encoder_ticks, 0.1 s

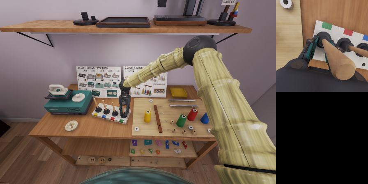R joints 110 1 45 90 -45 -52 72, 665 149 59, -25 6 -97, 23 97 1, 33. Torso joints 706. Base. Camera 135 5 742, 75 5 -66, 6 -100 0
3299,2063,2564,3077,1540,1460,2864,33,706,0,0,2048

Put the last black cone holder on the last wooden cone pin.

3297,2061,2560,3078,1535,1466,2862,48,706,0,0,2048
